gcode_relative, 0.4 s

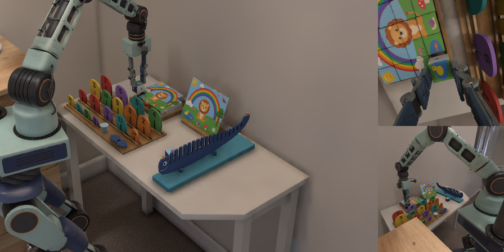R 510 332 102, -1 0 -100, -98 -22 1, 35. Base. Camera -292 -1671 1312, 38 74 -55, 89 -45 1

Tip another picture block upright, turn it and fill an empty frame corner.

G91 G1 X-0.1 Y-0.3 Z-3.2 A0.2 B0.0 C0.0 S25.0
